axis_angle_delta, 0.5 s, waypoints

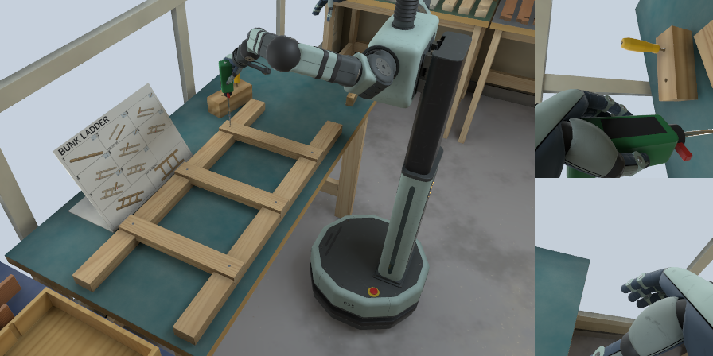R 505 -480 236, 19 42 -89, 91 -42 0, 78, tips 12 -6 104, 18 84 105, 3 84 106, -10 85 103. L 572 193 255, 39 24 -89, -60 80 -5, 36, tips 11 -20 105, 21 -68 106, 3 -68 107, -12 -93 101. Base. Camera -225 1417 1102, 35 -66 -67, -89 -46 0

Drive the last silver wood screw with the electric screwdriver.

right position: 0.0 0.0 0.0; thumb: 0.0 -0.1 0.0; index: 0.0 0.0 0.0; ring: 0.0 0.0 0.0
left position: 0.0 0.1 -0.6; rotation: -0.17 -0.36 0.92 0.6; gripper: 2.1; thumb: 0.4 -3.8 -1.7; index: -0.2 1.8 -0.3; middle: 0.1 1.3 -0.3; ring: 0.0 0.1 0.0
base: 0.1 0.0 0.0
